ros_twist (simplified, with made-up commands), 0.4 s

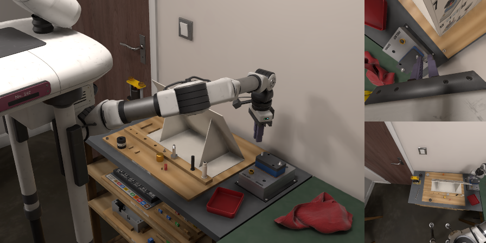R 787 -281 154, 0 0 -100, 57 82 1, 14. Base. Camera -409 -1055 1018, 63 60 -50, 69 -72 0

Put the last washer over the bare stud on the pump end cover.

twist: {linear: {x: -0.016, y: -0.066, z: -0.061}, angular: {x: 0.01, y: 0.00, z: -0.01}}
gripper: {position: 0.011}
cmd_vel: {linear: {x: 0.000, y: 0.000}, angular: {z: 0.000}}
